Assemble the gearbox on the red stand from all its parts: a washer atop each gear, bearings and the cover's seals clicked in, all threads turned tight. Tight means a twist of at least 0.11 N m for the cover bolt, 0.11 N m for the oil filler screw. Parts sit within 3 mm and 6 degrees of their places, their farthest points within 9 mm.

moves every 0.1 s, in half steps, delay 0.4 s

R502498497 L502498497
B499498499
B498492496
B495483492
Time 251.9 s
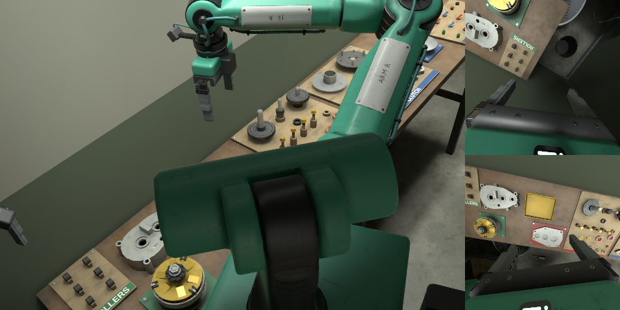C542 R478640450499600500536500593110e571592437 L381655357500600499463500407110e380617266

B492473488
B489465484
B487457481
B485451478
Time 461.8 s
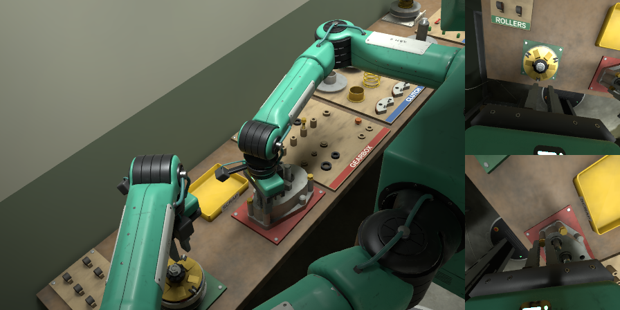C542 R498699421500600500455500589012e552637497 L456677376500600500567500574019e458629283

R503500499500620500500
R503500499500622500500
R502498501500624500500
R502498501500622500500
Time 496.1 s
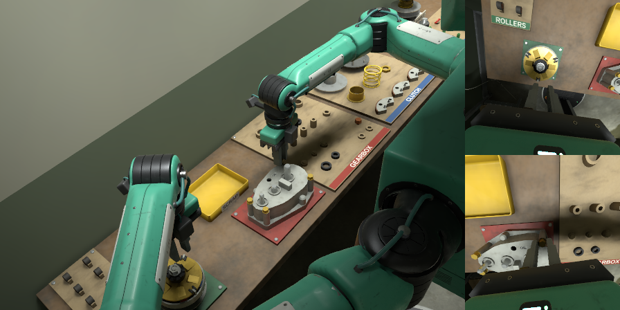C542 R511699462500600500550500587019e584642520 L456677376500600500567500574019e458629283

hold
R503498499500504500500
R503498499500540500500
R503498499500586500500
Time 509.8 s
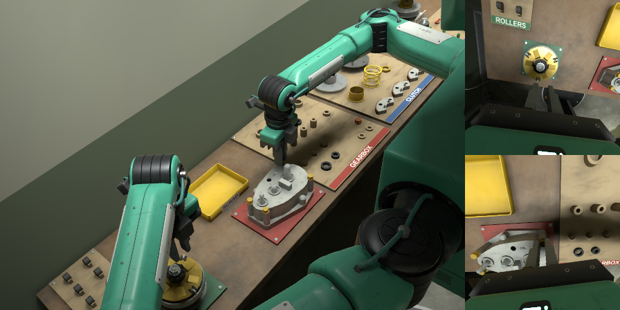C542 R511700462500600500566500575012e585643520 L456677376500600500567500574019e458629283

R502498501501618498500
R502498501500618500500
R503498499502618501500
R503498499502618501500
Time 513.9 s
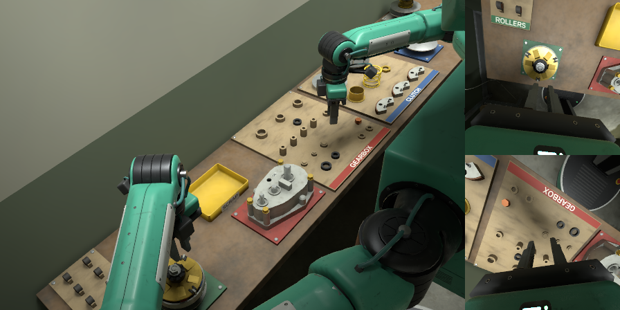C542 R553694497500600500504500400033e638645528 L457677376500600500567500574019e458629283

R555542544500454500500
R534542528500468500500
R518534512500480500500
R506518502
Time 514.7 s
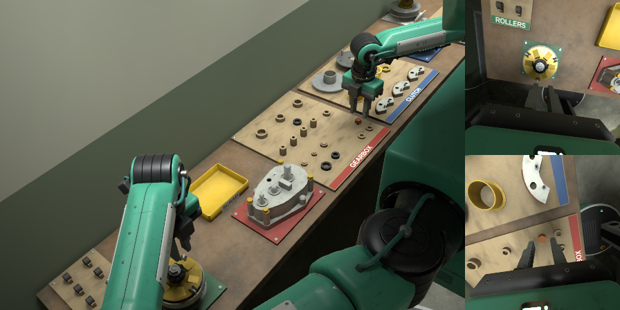C542 R575708516500600500567500426033e668642520 L457677376500600500567500574019e458629283

hold
hold
R498500499
hold
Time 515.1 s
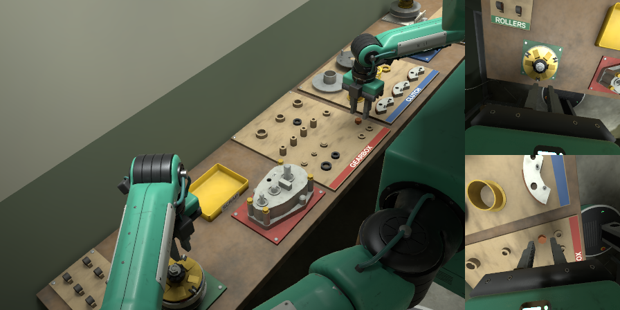C542 R575708516500600500567500426033e668642520 L457677376500600500567500574019e458629283

hold
R501498498
hold
hold
R501510498500508500500
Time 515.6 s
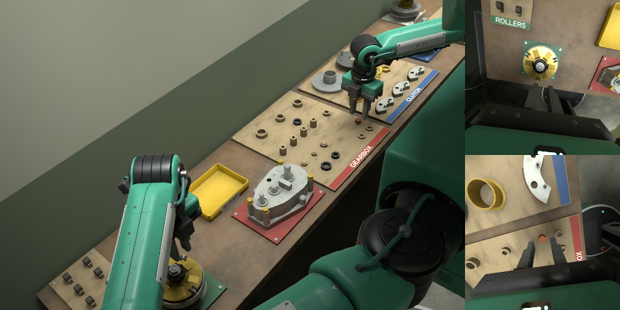C542 R574708516500600500567500426033e668642520 L457677376500600500567500574019e458629283

R501522498500518500500
R501526498500516500500
R501522498500508500474
R501514498
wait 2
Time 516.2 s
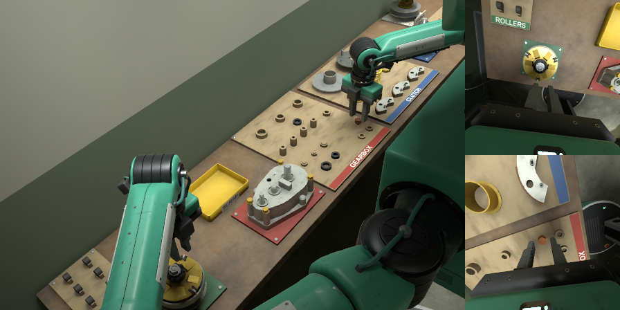C542 R574712516500600500561500421033e667643520 L457677376500600500567500574019e458629283

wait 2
R498478496500492500500
R491456489500482500500
R470438470500464500500
R450434449500444500500
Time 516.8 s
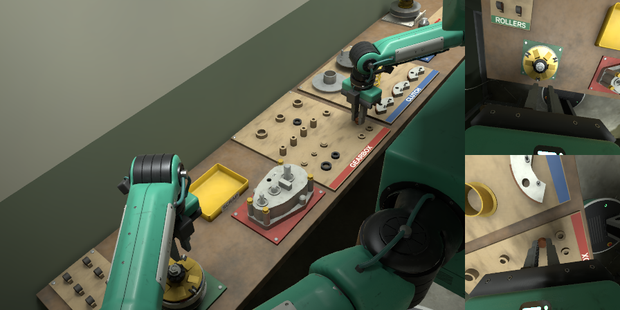C542 R574714516500600500560500420016e667644520 L457677376500600500567500574019e458629283

R434440437500430500500
R429450431500424500500
R426456427500420500500e394506525
R425460426500416500500e389502522
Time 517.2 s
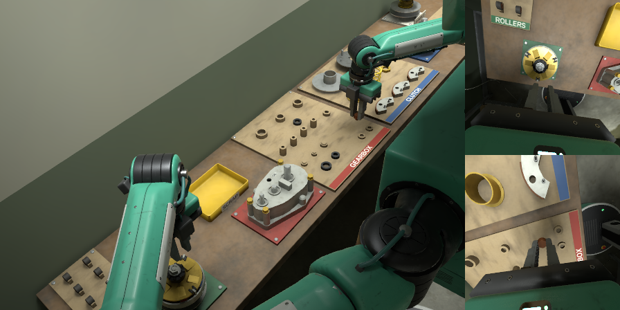C542 R572707513500600500570500428016e664643521 L457677376500600500567500574019e458629283

R425464426499412502500e385500514
R423468424499410502500e382500508
R423472424500408500500e375498500
R423476424500410500500e379498494
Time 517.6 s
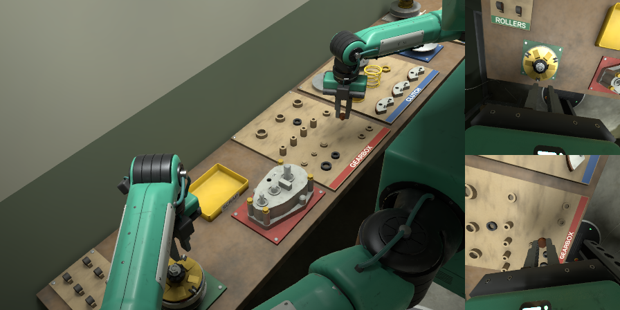C542 R557696499500600500597500474016e646645527 L456677376500600500567500574019e458629283

R422480422499408502500e379498484
R422482422499410502500e380492478
R421488423499412502500e383498470
R421492423499414502500e386500462
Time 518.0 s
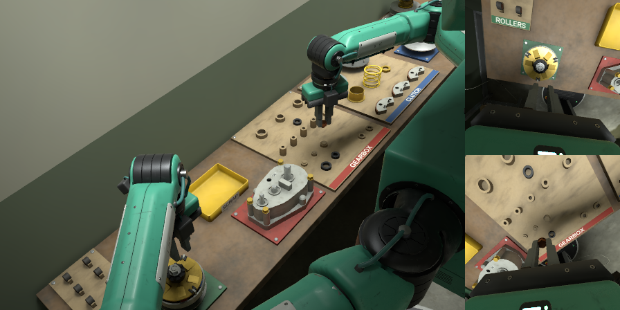C542 R540689484500600500593500538016e621645529 L456677376500600500567500574019e458629283

R421500423499418502500e392498457
R425510426500422500500
R434524434501432503500
R446538444501442503500
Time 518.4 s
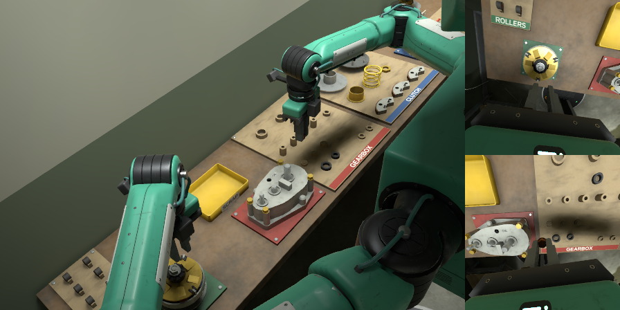C542 R524686468500600500551500586016e596644524 L456677376500600500567500574019e458630283

R466544465499458502500
R485542483499470502500
R498526496
R503508499
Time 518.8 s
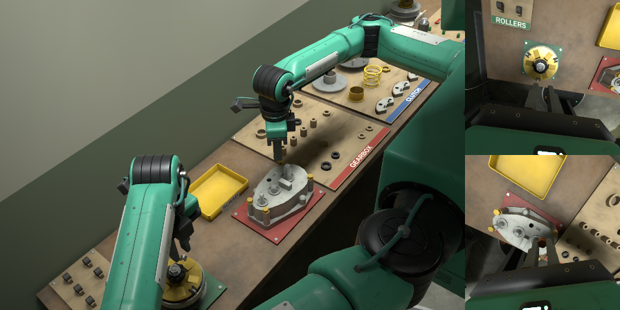C542 R507688452501600500498500600016e575644515 L456677375500600500567500574019e458629283

R503498499500500500500
R503498499
hold
hold
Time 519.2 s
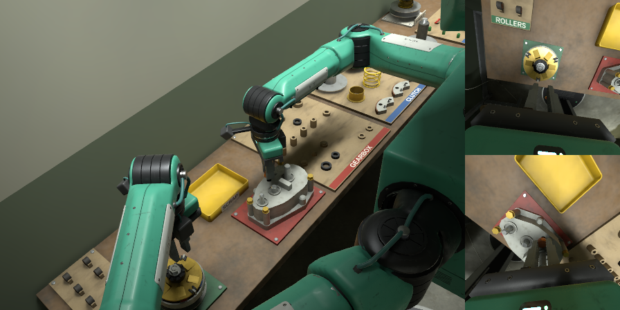C542 R502696447500600500475500597016e570648511 L456677376500600500567500574019e458629283

hold
R504498501
R506498502
hold
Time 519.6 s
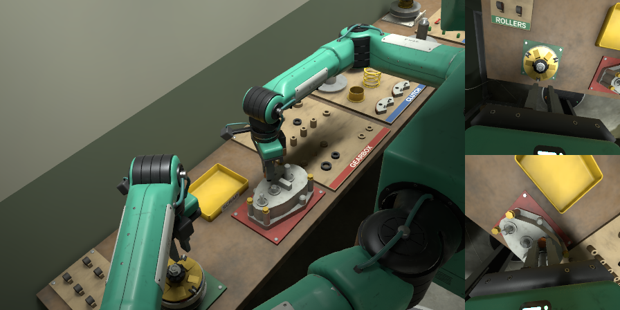C542 R502696447500600500475500597016e570648511 L456677376500600500567500574019e458629283

hold
hold
hold
hold
hold
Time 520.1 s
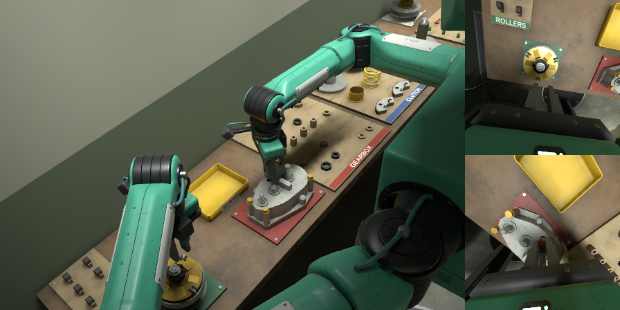C542 R503696447500600500475500597016e571648511 L456677376500600500567500574019e458629283

hold
R503500502
R503506502
R502512501
R503512499
R503510499
R503508499
R503506499
R503504499
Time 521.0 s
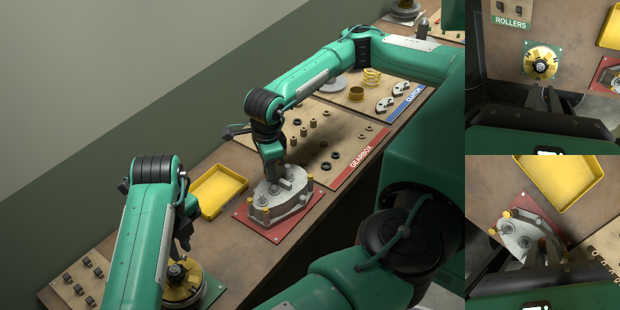C542 R502698448500600500475500597016e571648511 L456677376500600500567500574019e458629283

hold
hold
R503504499500548500500
R503504499500596500500
R502504501500620500500
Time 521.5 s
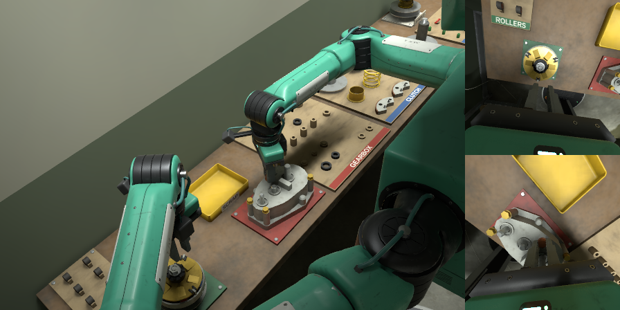C542 R503700448500600500475500597016e571649511 L456677376500600500567500574019e458629283

R502504501500622500500
R503504502500624500500
R503504502500624500500e503528495
R503504502500624500500
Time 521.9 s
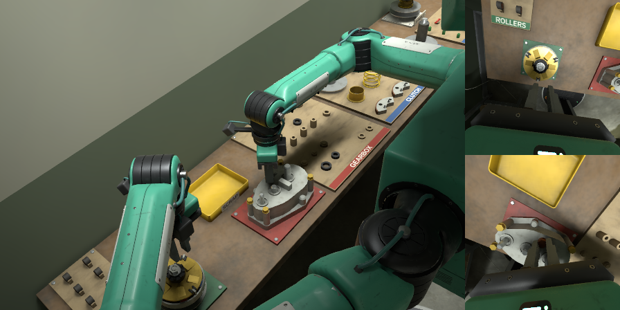C542 R503700447500600500517500599016e571651511 L456677375500600500567500574019e458629283

R503504502500622500500
R505504503501624498500
R505504503501624498500e501514496
R505504503501624498500e500500500
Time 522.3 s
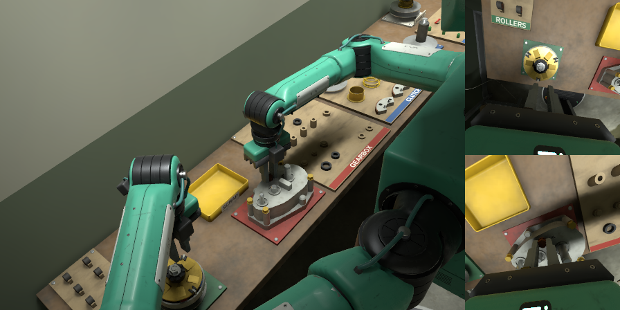C542 R502700447500600500586501550016e571655510 L456677375500600500567500574019e458629283

R507504504501624498500
R507502504501624498500
R508504503499624497500e501496503
R508504503498622499500e501492503
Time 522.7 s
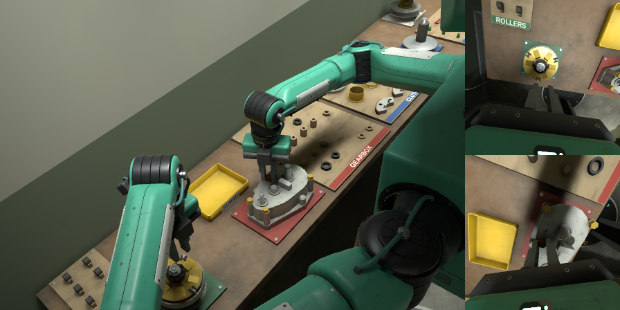C542 R502700447499600500594501466016e572659509 L456677375500600500567500574019e458629283

R508502503501624498500e501508498
R509502501499622497500e501512496
R509502501499624497500e501494503
R509502501499622497500
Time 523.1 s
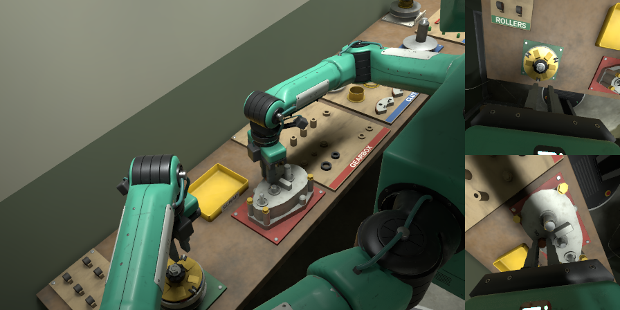C542 R502700447499600500534500406016e572659509 L456677376500600500567500574019e458629283

R508502498499622497500
R508502498499624497500e498500499
R508502498498624499500e499494502
R507502497498624499500
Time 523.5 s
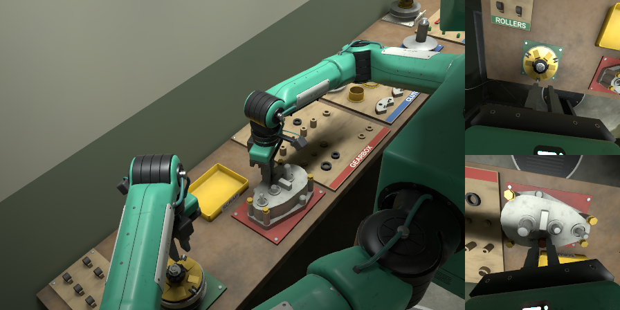C542 R502700448499600500450499413016e572659509 L456677376500600500567500574019e458629283

R507502497498614499500
R507502497498574499500
R506502499498530499500
R504502498498506499500
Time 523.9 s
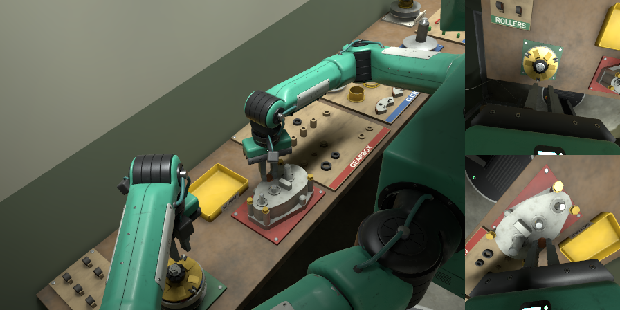C542 R502700448499600501402499483016e572659509 L456677376500600500567500574019e458629283

hold
R503498499500500500500
hold
hold
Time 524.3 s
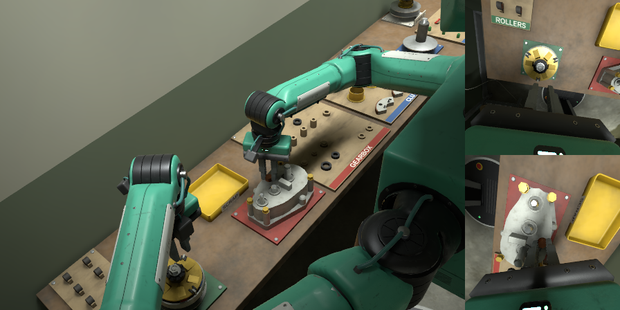C542 R502700448499600501403499526016e572662508 L456677376500600500567500574019e458630283

hold
R503498499500500500510
R503498499500500500508
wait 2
R502498501500496500500
R503496499498462499500
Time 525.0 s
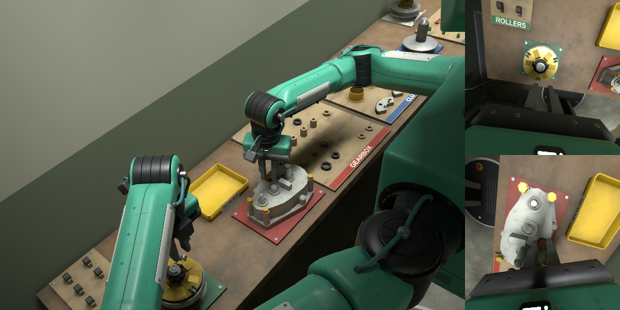C542 R502700448499600501403499526025e572662508 L456677376500600500567500574019e458630283

R502494497498416499500
R501494498500386500500
R501496498499378502500
R502498501499378502500
R503498502500378500500
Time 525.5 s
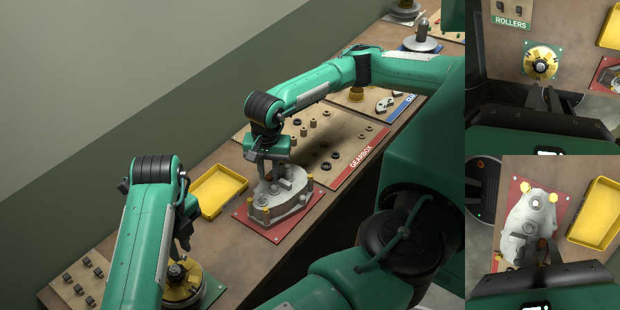C542 R502700448500600500401500516024e572661508 L456677376500600500567500574019e458630283

R504498501500378500500
R503498499500380500500
R503498499499380502500
R503498499499378502500
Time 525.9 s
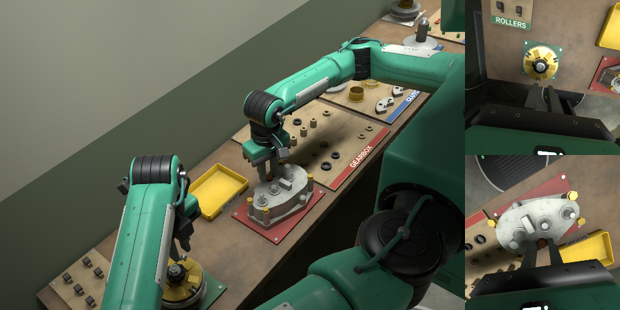C542 R502699447500600500422500438024e571656510 L456677376500600500567500574019e458630283

R503500502499378502500
R502500501500378500500
R503498499500378500500
R503498499500378500500
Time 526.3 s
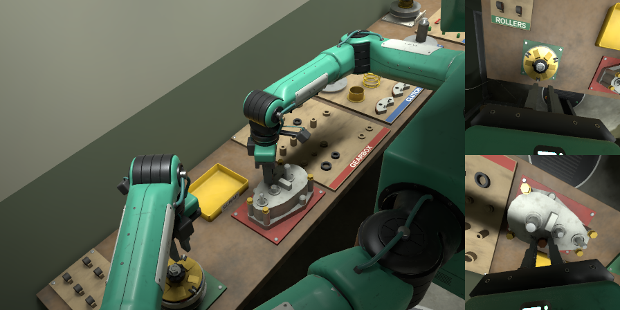C542 R502699447500600500497500400024e571652511 L456677376500600500567500574019e458630283

R504498501499378502500
R502498501499378502500
R502498501500378500500
R503498499500380500500
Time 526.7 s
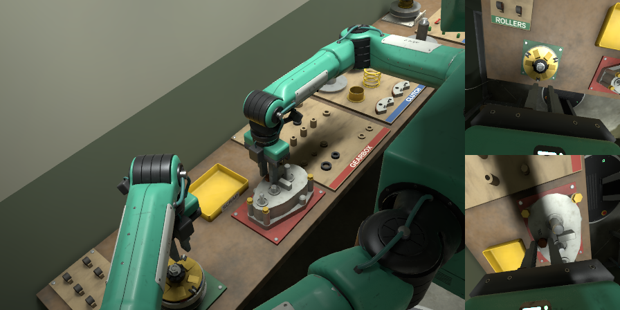C542 R502699447500600500575500434024e570648511 L456677376500600500567500574019e458630283

R503498499500378500500
R503498499499378502500
R503498499500378500500
R504500501500378500500
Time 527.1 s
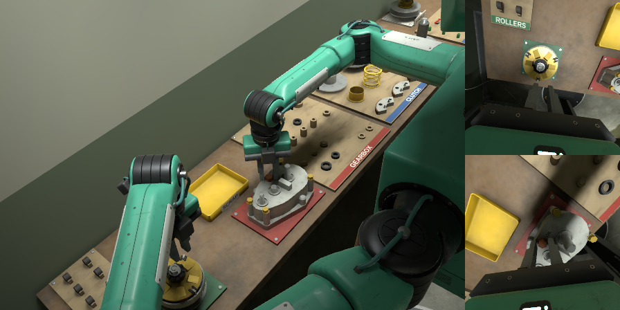C542 R502699448500600500599500515024e570645512 L456677376500600500567500574019e458630283

R503498499500378500500
R502498501499382502483
R502498501500416500500
R504498501500462500500
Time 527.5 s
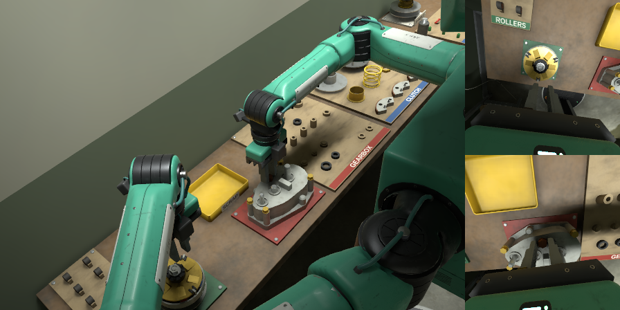C542 R502699447500600500553500585024e570642512 L456677376500600500567500574019e458630283

hold
R504500501500504500500
R504500501500540500500
R504500501500586500500
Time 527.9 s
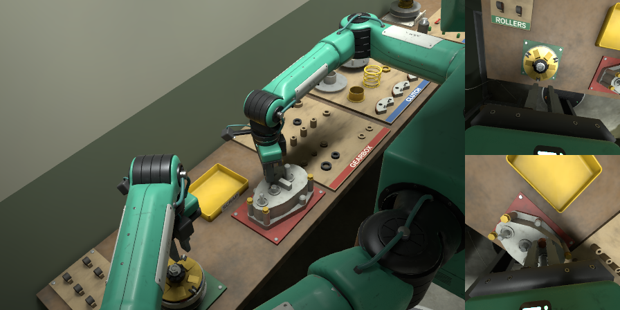C542 R502699447500600500478500598016e570641512 L456677376500600500567500574019e458630283

R503500499500614500500
R503500499500622500500
R503500499500622500500
R503500499500622500500
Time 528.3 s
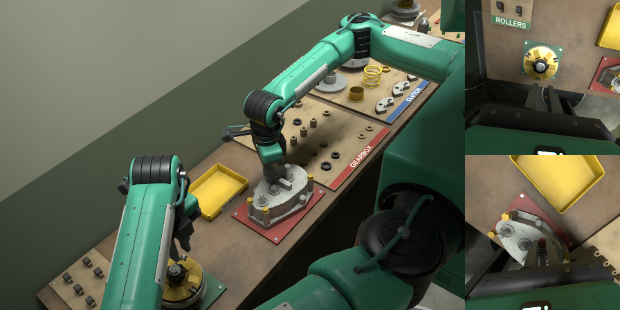C542 R502699447499600500484500599016e570641512 L456677375500600500567500574019e458630283

R503500499500622500500
R503500499500622500500
R503500499500622500500
R503500499500622500500e498510496
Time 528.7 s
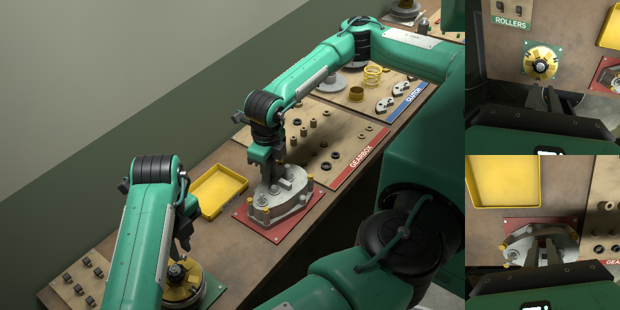C542 R502699447499600500563500578016e570643512 L456677376500600500567500574019e458630283

R503500499498622499500
R503500499498622499500
R503498499500622500500
R503498499500622500500
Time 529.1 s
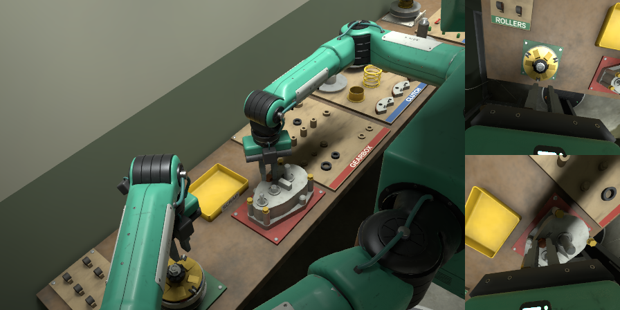C542 R502699447499600500600501502016e570646512 L456677376500600500567500574019e458630283

R503498499500624500500
R502498501500622500500
R502498501500622500500
R502498501500622500500
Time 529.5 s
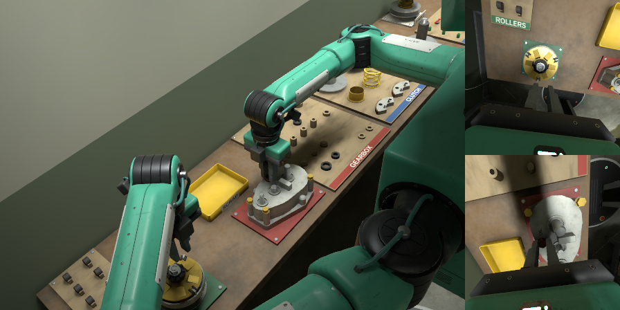C542 R502699447499600500566500425016e571649511 L456677376500600500567500574019e458629283

R502498501500622500500
R502498501500622500500
R502498501500624500500
R502498501500622500500
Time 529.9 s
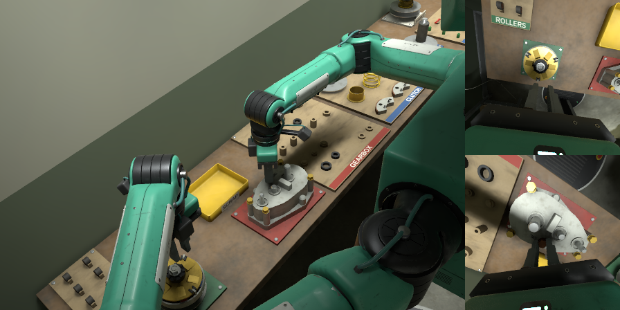C542 R502699447499600500485500401016e571652511 L456677375500600500567500574019e458629283

R502498501500622500500
R502498501500618500500
R502498501500582500500
R502498501500538500500
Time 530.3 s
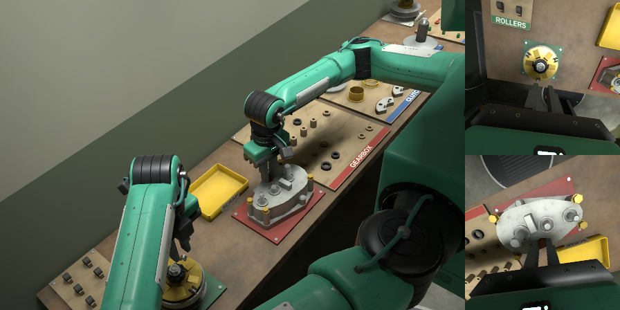C542 R502699447500600500414500449016e571657509 L456677375500600500567500574019e458629283

hold
hold
R502498501500498500510
R502498501500498500508
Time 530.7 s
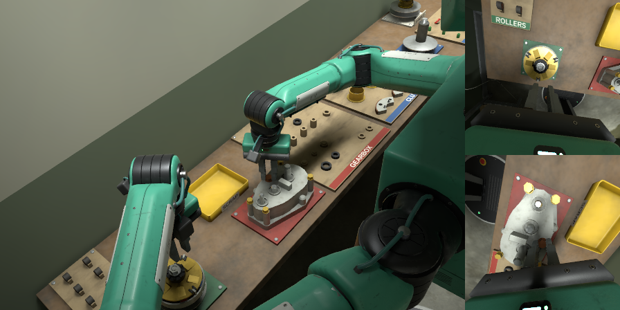C542 R502700447500600500403500525016e572662508 L456677376500600500567500574019e458629283

R503498499500496500500
R503498499499460502500
R503498499499414502500
R503498499502386501500
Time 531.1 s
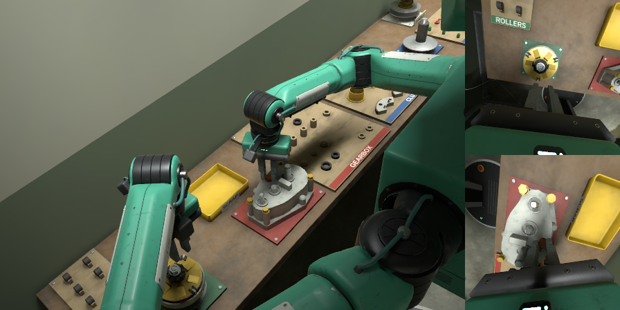C542 R502700448500600500404500527026e572662508 L456677376500600500567500574019e458629283

R503500499500380500500
R503498499500378500500
R504498501500378500500
R503498499499378502500
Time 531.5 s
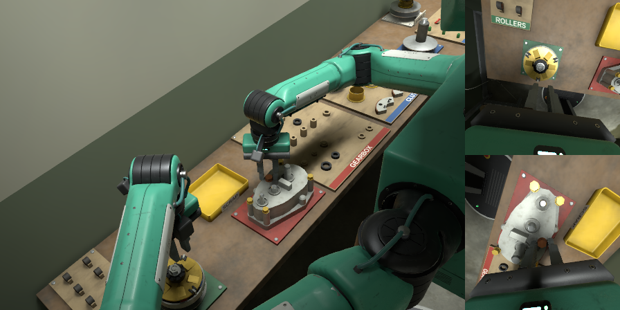C542 R502699448500600500400500498024e572660509 L456677376500600500567500574019e458629283

R503498499499378502500
R502498501500378500500
R503498502500378500500
R503498499500378500500
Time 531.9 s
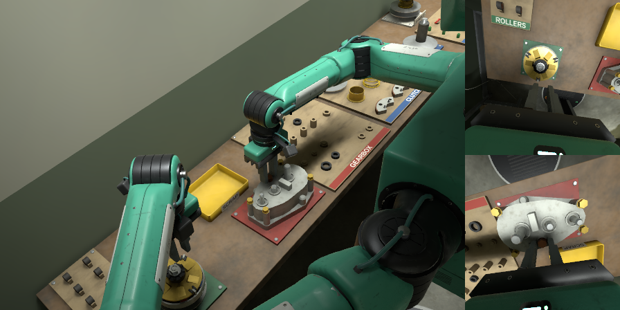C542 R502699447500600500437500423024e571655510 L456677376500600500567500574019e458629283

R503498499499378502500
R503498499499378502500
R503500502500378500500
R503498499500378500500
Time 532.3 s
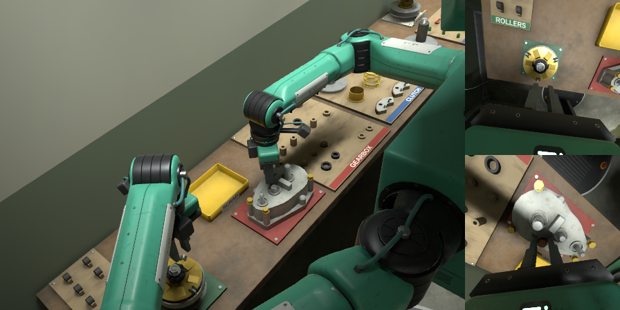C542 R502699447500600500519500402024e571651511 L456677376500600500567500574019e458629283

R503498499500378500500
R503498499500378500500
R503498502499378502500
R502498501499380502500
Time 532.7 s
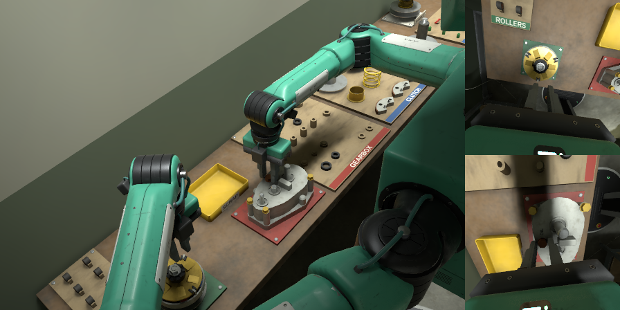C542 R502700448500600500587500452024e571647511 L456677376500600500567500574019e458629283

R503498499500380500500
R503498499500378500500
R503498499500378500500
R502498501500378500500
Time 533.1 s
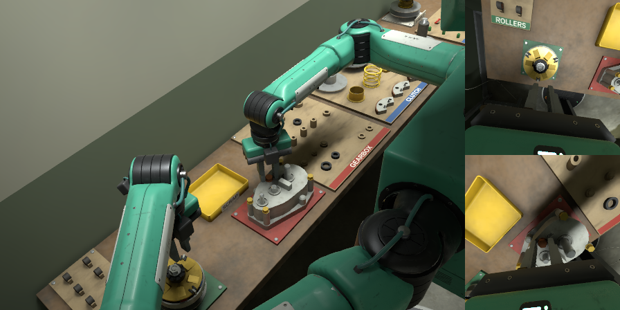C542 R502699447499600500593500536024e570644512 L456677376500600500567500574019e458629283

R503498499500380500483
R504500501500418500500
R504500501500464500500
hold
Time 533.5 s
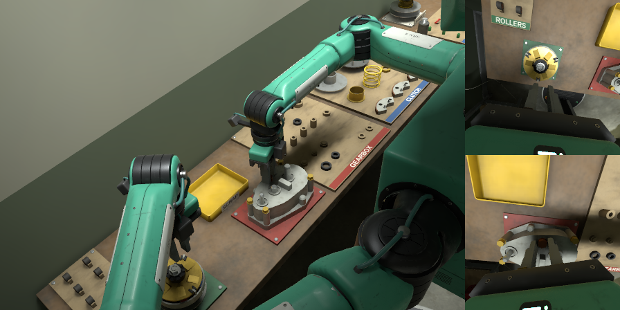C542 R502699447500600500533500594024e570642512 L456677376500600500567500574019e458629283

R504500501500504500500
R504500501500540500500
R504500501500586500500
R504500501500614500500
